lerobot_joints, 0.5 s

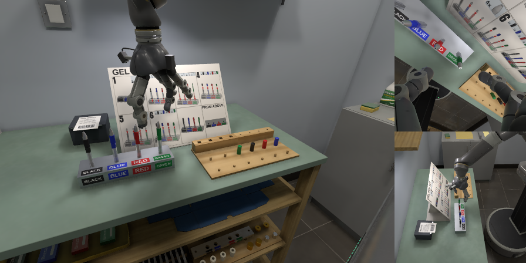R joints -10 40 -17 96 -2 52 42, 645 -42 182, 2 -5 -100, 40 -92 6, 83, tips 0 -62 176, 30 125 157, 0 44 174, -30 125 157. Torso joints 867. Camera 169 194 389, 69 -56 -46, -62 -79 3
{"j1.pos": -9.9, "j2.pos": 40.2, "j3.pos": -16.8, "j4.pos": 96.1, "j5.pos": -2.4, "j6.pos": 51.6, "j7.pos": 42.0, "grip.pos": 55, "thumb_x.pos": 0.0, "thumb_y.pos": -61.9, "thumb_z.pos": 175.9, "index_x.pos": 30.3, "index_y.pos": 124.6, "index_z.pos": 156.7, "middle_x.pos": 0.0, "middle_y.pos": 44.4, "middle_z.pos": 174.2, "ring_x.pos": -30.3, "ring_y.pos": 124.5, "ring_z.pos": 156.8, "t1.pos": 867.2}

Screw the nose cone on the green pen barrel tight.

{"j1.pos": -0.3, "j2.pos": 38.8, "j3.pos": -5.1, "j4.pos": 97.6, "j5.pos": -9.4, "j6.pos": 47.8, "j7.pos": 6.4, "grip.pos": 27, "thumb_x.pos": 0.0, "thumb_y.pos": -41.5, "thumb_z.pos": 165.9, "index_x.pos": 30.3, "index_y.pos": 124.7, "index_z.pos": 156.7, "middle_x.pos": 0.0, "middle_y.pos": 21.4, "middle_z.pos": 160.1, "ring_x.pos": -30.3, "ring_y.pos": 125.2, "ring_z.pos": 157.4, "t1.pos": 867.2}
